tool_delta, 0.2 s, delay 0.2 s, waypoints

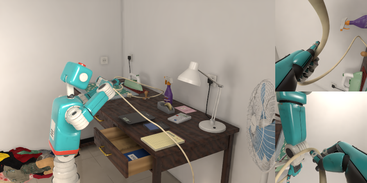R -241 441 1713, 36 41 84, -81 -31 50, 0, tips 28 31 77, 14 26 80, 2 17 75, -7 28 37, -14 28 33. L -138 504 1928, 36 43 83, -65 76 -12, 0, tips 40 -65 52, 15 -31 38, 3 -29 35, -8 -28 32, -18 -27 34. Camera 832, 0 28 96, 100 0 0

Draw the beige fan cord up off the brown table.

R478510489500501502501t486515493i497493496m499499499r500499501l500500500 L486479488499500498500t502501500i500498498m500498499r499498500l500499499
